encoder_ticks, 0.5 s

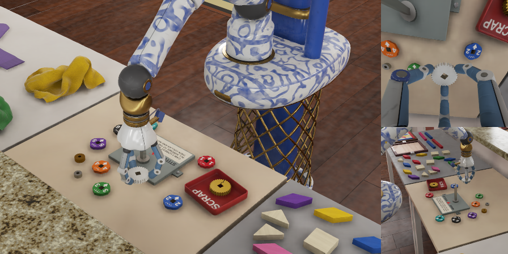R joints -12 54 -4 72 4 53 -60, 631 103 85, 2 0 -100, 37 93 1, 49, tips 0 -33 146, 28 16 147, -28 16 146. Torso joints 488. Base. Camera 1387 925 980, -62 -54 -56, -66 75 2
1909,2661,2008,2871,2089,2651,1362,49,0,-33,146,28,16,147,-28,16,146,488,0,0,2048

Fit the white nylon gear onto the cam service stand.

2003,2463,2062,3103,2040,2623,1113,34,0,-26,144,16,10,143,-17,10,143,488,0,0,2048
